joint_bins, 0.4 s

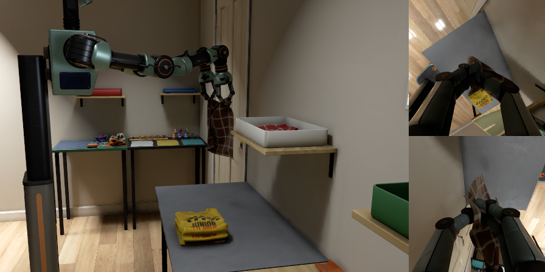R joints 75 -14 32 -4 -95 -160, 735 -78 1262, 21 4 -98, -97 14 -20, 0, tips 0 -2 145, 12 4 146, -12 4 148. L joints 75 -10 33 2 -97 145, 734 108 1263, 17 -11 -98, 69 -69 20, 0, tips 0 1 144, 12 -2 146, -12 -3 147. Torso joints 930. Base. Camera -34 -1642 1413, 38 91 -18, 92 -38 1

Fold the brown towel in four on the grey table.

133 128 117 129 134 129 0 128 128 128 128 128 128 128 128 128 127 127 130 124 130 76 0 128 128 128 128 128 128 128 128 128 128 128 128 128
